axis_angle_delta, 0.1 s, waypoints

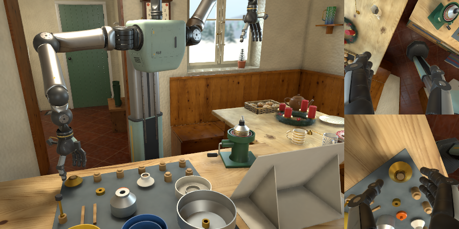R 271 -619 79, -1 2 -100, -60 80 2, 82, tips 0 -51 145, 23 49 147, 0 48 146, -23 49 147. L 365 427 567, 0 0 -100, 0 -100 0, 126, tips 0 76 145, 23 -74 147, 0 -74 147, -23 -74 147. Base. Camera 1231 -857 607, -74 60 -31, 63 77 -2

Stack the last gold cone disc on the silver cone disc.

right position: -0.2 -0.1 -0.3; rotation: -1.00 -0.01 -0.09 0.7; gripper: 8.2; thumb: 0.0 0.0 0.0; index: 0.0 0.0 0.0; middle: 0.0 0.0 0.0; ring: 0.0 0.0 0.0
left position: -0.1 0.1 0.0; rotation: -0.64 -0.77 -0.02 0.1
base: 0.0 0.0 0.0
